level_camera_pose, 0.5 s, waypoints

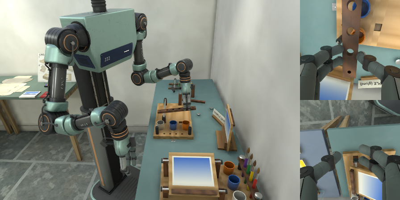R -112 576 538, 10 99 -4, 12 3 99, 29, tips 0 -24 146, 12 23 146, -12 23 146. L 171 592 979, 4 98 -17, 8 16 98, 21, tips 0 19 145, 12 -19 146, -12 -19 146. Base. Camera 767, -3 48 88, 100 6 0
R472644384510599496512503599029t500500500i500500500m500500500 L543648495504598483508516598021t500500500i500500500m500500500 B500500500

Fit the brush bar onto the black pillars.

R472644385510599495512503599029 L543648495504598483508517598006t500479491i500515494m500516494 B502455476
